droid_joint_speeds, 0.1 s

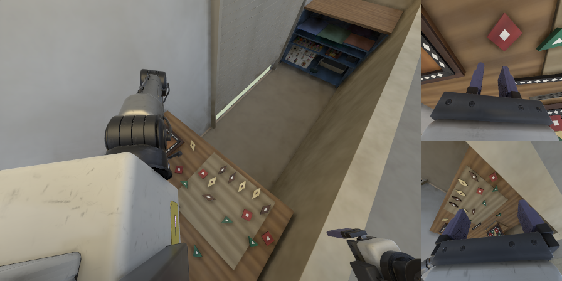R joints 84 29 -79 107 88 -99 78, 480 -80 1244, 0 0 -100, 0 -100 0, 94. L joints -9 73 -95 128 -16 -57 -67, -40 335 882, 0 0 -100, 21 -98 0, 30. Torso joints 538. Base. Camera 170 63 1668, 8 46 -88, 99 -16 0

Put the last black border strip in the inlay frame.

[0.00, 0.00, 0.00, 0.01, 0.00, 0.00, 0.01, 0.00, 0.13, -0.35, -0.20, 0.08, 0.01, -0.45, -1.10, 0.68, 0.000, 0.000, 0.000, 0.00]
